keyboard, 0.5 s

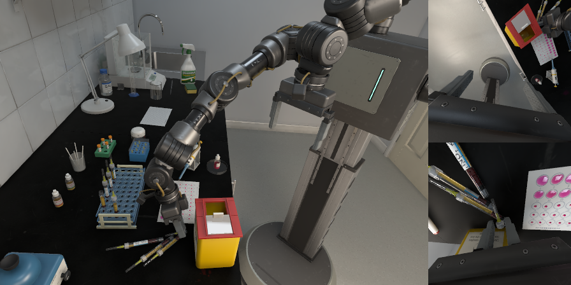R -40 678 523, 33 93 -18, -8 22 97, 23. L 221 316 541, 0 100 0, -71 0 70, 110. Camera 705, 5 55 83, 100 -9 0

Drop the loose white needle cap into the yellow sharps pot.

R> a1 f1 x9
